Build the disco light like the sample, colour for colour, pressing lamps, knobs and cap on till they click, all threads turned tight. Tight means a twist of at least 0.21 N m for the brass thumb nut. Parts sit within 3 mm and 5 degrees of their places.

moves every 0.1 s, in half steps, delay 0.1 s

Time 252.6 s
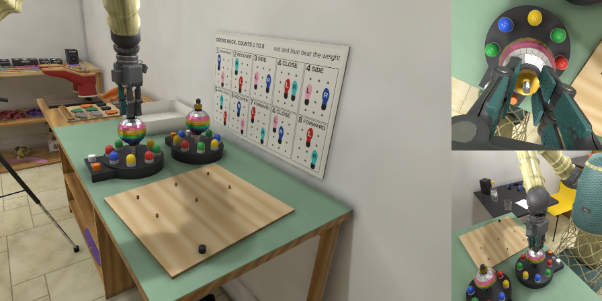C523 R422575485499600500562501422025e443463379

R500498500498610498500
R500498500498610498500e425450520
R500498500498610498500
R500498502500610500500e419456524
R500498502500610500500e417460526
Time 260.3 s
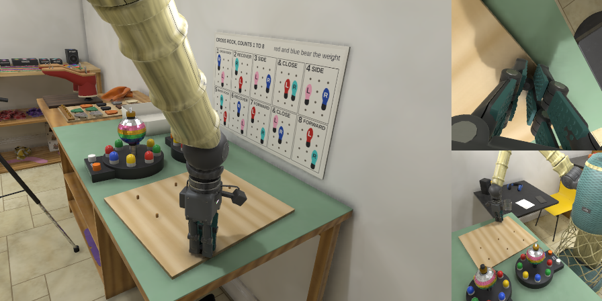C523 R490617380500600500474500404012e454468310

R485450523
R476440539e476474501
R465438556e477472513
R458444568e478470531
R454452580e482472545
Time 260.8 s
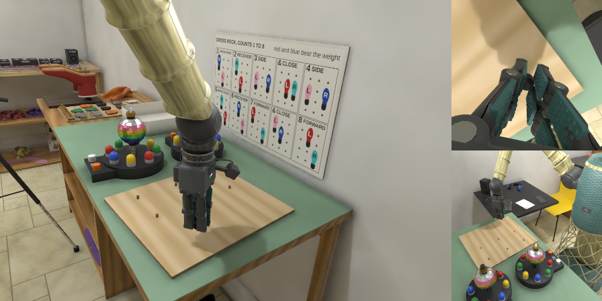C523 R484603390500600500474500404012e448460313

R447456585e483474553
R447460585e483476555
R447462585e483478555
R447464585e483480555
R447462585e483480557
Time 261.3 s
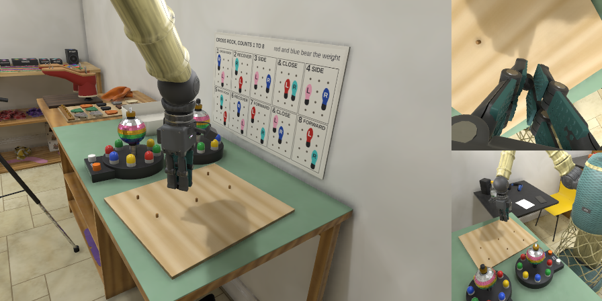C523 R471592412501600499474500404012e443453329

R447462585e481482557
R447462587e479484557
R447464587e479488557
R449464585
R447462585
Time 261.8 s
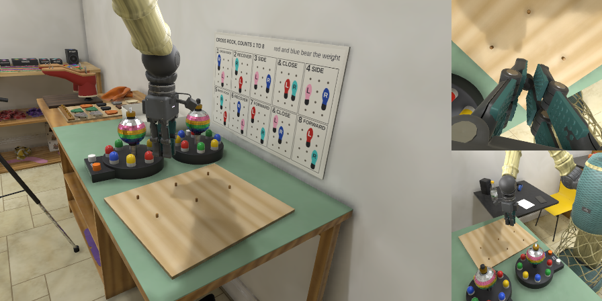C523 R456581437501600499474499404012e436448346

R447462585e477490557
R447462585e479494555
R449464585e477494555
R447464585
R447462585
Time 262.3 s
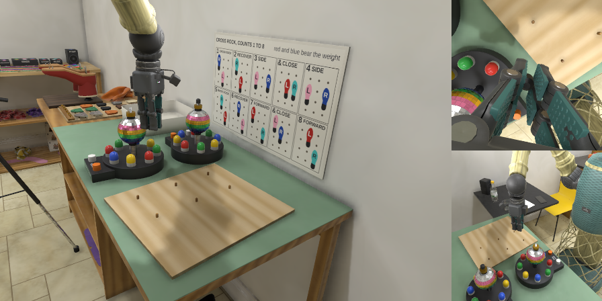C523 R442571460500600499474499404012e429446362

R447462585e473500557
R450464583
R458470572
R465474556
R476482537
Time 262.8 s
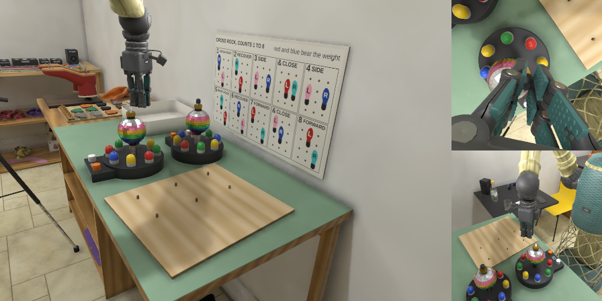C523 R431563479500600499474499404012e421445377

R487490519
R496498506
hold
hold
hold
hold
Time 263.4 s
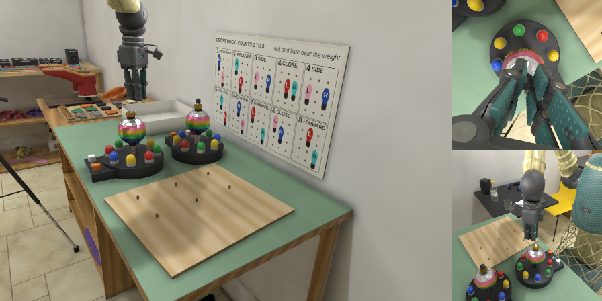C523 R428561483500600500474500404012e420445378

R502500500
hold
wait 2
R484512503e504504504
R472522507e499504514
R468524506e491502518
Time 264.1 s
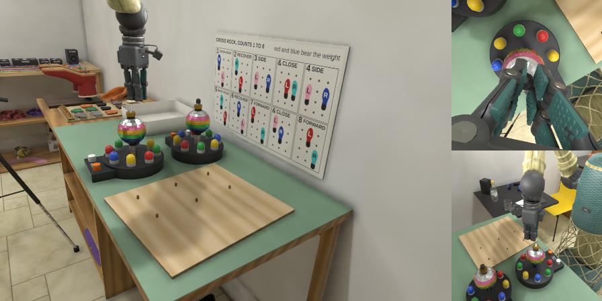C523 R426563484500600500474500404012e420446380

R472520507e491502516
R484514503e495502510
R496510502e500502506
R500510500e502504504
R500512500e502504504
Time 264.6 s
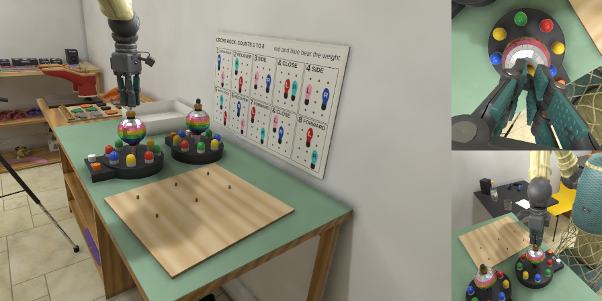C523 R422567485500600500474500404012e419447383

Re502502502
hold
R500500500
hold
R500500500
R500504500
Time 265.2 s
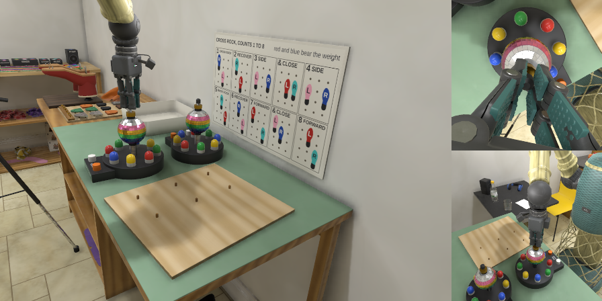C523 R422569485500600500474500404012e419447383

R500508500
R500512500
R500516500
R500520500
R500522500
